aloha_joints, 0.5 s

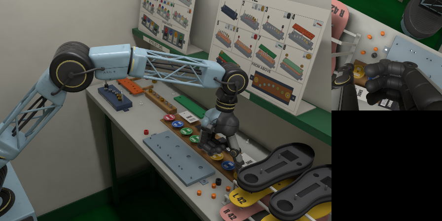R joints 26 38 -2 66 -5 86 -136, 714 -372 74, -20 -1 -98, -31 95 5, 51, tips 0 -100 172, 30 -25 119, 0 -25 119, -30 -25 119. Torso joints 257. Base. Camera 68 -1015 783, 50 70 -51, 81 -58 -1
[0.462, 0.664, -0.029, 1.148, -0.087, 1.503, -2.367, 0.34, 0.000, -0.100, 0.172, 0.030, -0.025, 0.119, 0.000, -0.025, 0.119, -0.030, -0.025, 0.119, 0.257, 0.000, 0.000, 0.000]

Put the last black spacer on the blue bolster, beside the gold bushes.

[0.478, 0.642, 0.024, 1.193, -0.204, 1.500, -2.541, 0.34, 0.000, -0.099, 0.173, 0.030, -0.025, 0.119, 0.000, -0.025, 0.119, -0.030, -0.025, 0.119, 0.257, 0.000, 0.000, 0.000]
